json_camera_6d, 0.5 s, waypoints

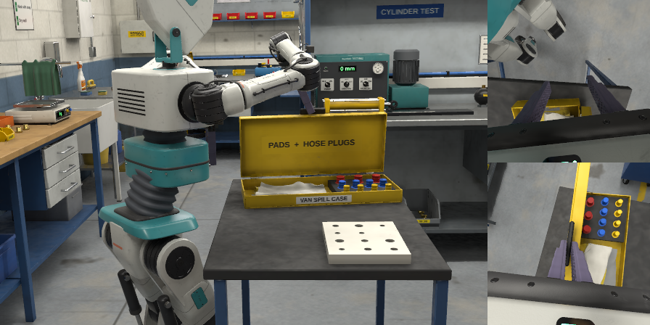R 234 -187 2084, 42 84 35, 6 36 -93, 10. L -113 -12 2075, 3 98 22, -15 -21 97, 77. Base. Camera 576, -3 -97 -22
{"right": {"position": [0.234, -0.187, 2.084], "rotation": [0.905, -0.411, -0.105, 0.056, 0.361, -0.931], "gripper": 0.010}, "left": {"position": [-0.113, -0.012, 2.075], "rotation": [-0.988, 0.061, -0.141, -0.151, -0.211, 0.966], "gripper": 0.077}, "base": [0.000, 0.000, 0.000]}

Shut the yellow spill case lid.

{"right": {"position": [0.239, -0.159, 2.018], "rotation": [0.946, -0.291, -0.146, 0.060, 0.596, -0.801], "gripper": 0.008}, "left": {"position": [-0.113, -0.012, 2.075], "rotation": [-0.988, 0.059, -0.142, -0.151, -0.213, 0.965], "gripper": 0.077}, "base": [0.000, 0.000, 0.000]}
